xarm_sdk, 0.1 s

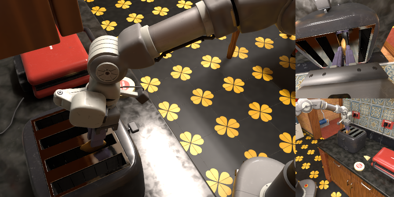R 666 355 219, 18 18 -97, -71 70 0, 13. Camera 436 650 758, 21 -63 -75, -95 -32 0
arm.set_servo_cartesian([666.5, 354.7, 219.4, 179.9, 15.0, -134.7])
arm.set_gripper_position(114)

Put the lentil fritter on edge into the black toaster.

arm.set_servo_cartesian([666.8, 354.8, 208.0, 180.0, 15.1, -134.7])
arm.set_gripper_position(97)
